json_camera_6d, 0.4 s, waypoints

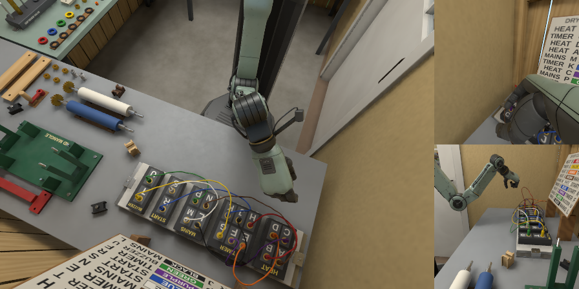R 213 116 629, 56 39 73, -6 90 -43, 21, tips 19 29 148, 20 84 150, 8 52 90, -13 48 80. Base. Camera 852, 2 -41 -91
{"arm": {"position": [0.213, 0.116, 0.629], "rotation": [0.828, -0.195, -0.526, -0.064, 0.899, -0.433], "gripper": 0.021, "thumb": [0.019, 0.029, 0.148], "index": [0.020, 0.084, 0.150], "middle": [0.008, 0.052, 0.090], "ring": [-0.013, 0.048, 0.080]}, "base": [0.000, 0.000, 0.000]}

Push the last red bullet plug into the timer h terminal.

{"arm": {"position": [0.229, 0.111, 0.643], "rotation": [0.826, -0.198, -0.528, -0.059, 0.901, -0.430], "gripper": 0.021, "thumb": [0.019, 0.028, 0.148], "index": [0.020, 0.084, 0.150], "middle": [0.008, 0.052, 0.090], "ring": [-0.013, 0.048, 0.080]}, "base": [0.000, 0.000, 0.000]}
